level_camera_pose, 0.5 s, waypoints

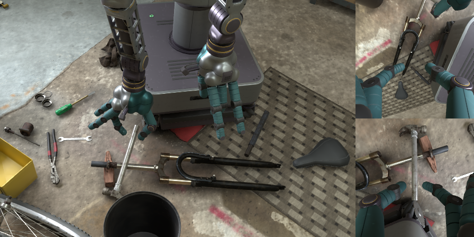R -98 1228 958, -4 99 -13, -96 0 28, 47, tips 0 -40 232, 37 157 213, 0 35 235, -37 164 206. L 180 989 926, 0 100 0, -37 0 93, 60, tips 0 46 232, 37 -164 206, 0 -43 234, -37 -164 207. Camera 1402, 5 76 65, 100 -7 0
R475807489496599487404500528047t500500500i500500500m500500500r500500500 L545747481500600500463500593060t500500500i500500500m500500500r500500500

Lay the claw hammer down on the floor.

R475818488496599487404500528039t500505499i500506494m500496500 Li500500501r500501500
